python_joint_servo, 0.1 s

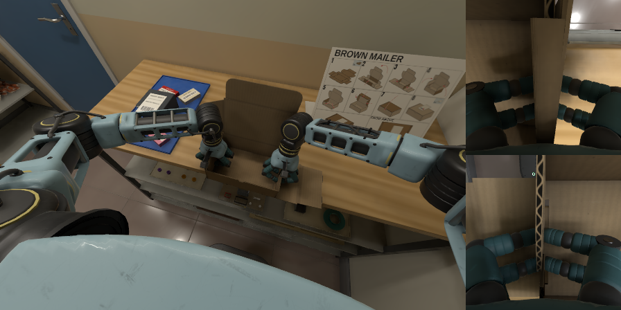R joints 80 20 -105 83 96 -77 -28, 412 -53 856, -27 0 -96, -1 100 0, 0, tips 19 -8 107, 19 6 107, -19 6 103, -19 -7 104. L joints 57 49 -78 110 -115 84 150, 416 176 863, 0 0 -100, 0 100 0, 5, tips 19 13 106, 19 -8 102, -19 -8 102, -19 12 104. Torso joints 739. Base. Head 17 57. Camera 115 22 1426, 52 15 -84, 29 -96 0
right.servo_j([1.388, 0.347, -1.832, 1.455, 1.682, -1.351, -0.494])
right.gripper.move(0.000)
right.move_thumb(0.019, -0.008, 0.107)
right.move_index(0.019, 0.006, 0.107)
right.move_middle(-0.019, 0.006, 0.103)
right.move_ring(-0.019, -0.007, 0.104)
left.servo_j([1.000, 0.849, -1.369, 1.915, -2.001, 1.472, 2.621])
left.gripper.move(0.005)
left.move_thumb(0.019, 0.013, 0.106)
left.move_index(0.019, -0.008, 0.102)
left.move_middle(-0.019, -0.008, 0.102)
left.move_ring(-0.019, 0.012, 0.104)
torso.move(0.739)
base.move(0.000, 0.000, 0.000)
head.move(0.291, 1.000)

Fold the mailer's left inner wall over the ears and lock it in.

right.servo_j([1.362, 0.318, -1.834, 1.384, 1.712, -1.374, -0.543])
right.move_thumb(0.019, -0.003, 0.104)
right.move_index(0.019, -0.002, 0.101)
right.move_middle(-0.019, -0.001, 0.101)
right.move_ring(-0.019, 0.001, 0.101)
left.servo_j([1.005, 0.846, -1.366, 1.909, -1.995, 1.476, 2.613])
left.gripper.move(0.000)
left.move_thumb(0.019, 0.005, 0.100)
left.move_index(0.019, 0.000, 0.100)
left.move_middle(-0.019, 0.000, 0.100)
left.move_ring(-0.019, -0.001, 0.097)
head.move(0.290, 1.000)
